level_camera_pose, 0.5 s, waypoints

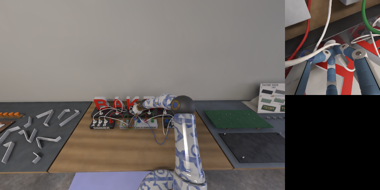R -83 651 645, -40 78 48, -64 -61 47, 0, tips 0 -1 141, 11 4 146, -11 3 146. Base. Camera 717, 0 58 82, 100 0 0
R479663411460578548436439547000t500500500i500500500m500500500 B500500500

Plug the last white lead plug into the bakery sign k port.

R480663411460578548436439547012t500510493i475488481m526489482
